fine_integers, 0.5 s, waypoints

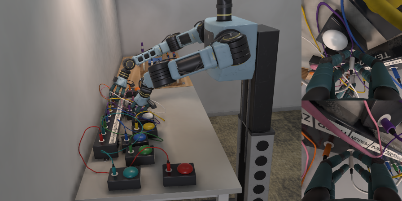R 615 -311 116, 46 29 -84, -51 86 2, 5, tips 19 -11 130, 19 10 130, -19 13 131, -19 -15 131. L 468 -160 90, 33 -38 -86, 70 71 -5, 5, tips 19 11 131, 19 -10 131, -19 -13 131, -19 15 131. Base. Camera 355 1197 705, 3 -92 -38, -100 0 -8
61507,-31082,11563,-6768,24881,2220,456,1857,-1060,13042,1857,1016,13015,-1857,1269,13128,-1857,-1532,13116,46803,-16011,9003,9872,24629,-3278,525,1857,1106,13089,1857,-1039,13097,-1857,-1344,13117,-1857,1465,13103,0,0,0

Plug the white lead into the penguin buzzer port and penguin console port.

61550,-31087,11618,-6762,24889,2217,1883,1857,-1734,13140,1857,1760,13129,-1857,1770,13105,-1857,-1732,13093,46792,-16006,9016,9869,24628,-3285,1896,1857,1745,13098,1857,-1722,13149,-1857,-1763,13115,-1857,1737,13100,-4,-16,0
